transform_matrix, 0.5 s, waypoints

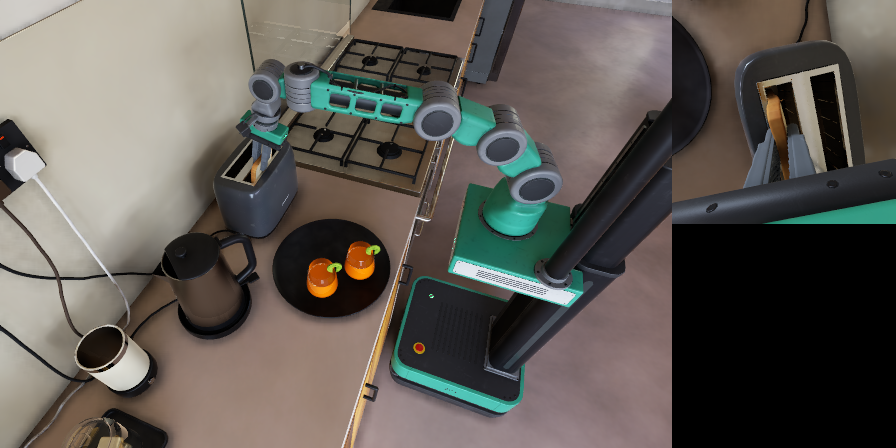R 740 153 213, 25 2 -97, 97 1 25, 11. Camera 268 821 913, 22 -59 -77, -94 -35 0
matrix: -0.011 0.969 0.245 0.740 1.000 0.007 0.020 0.153 0.018 0.246 -0.969 0.213; gripper: 0.011

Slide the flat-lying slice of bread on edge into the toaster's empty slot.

matrix: -0.011 0.969 0.248 0.740 1.000 0.006 0.022 0.153 0.019 0.248 -0.969 0.209; gripper: 0.030
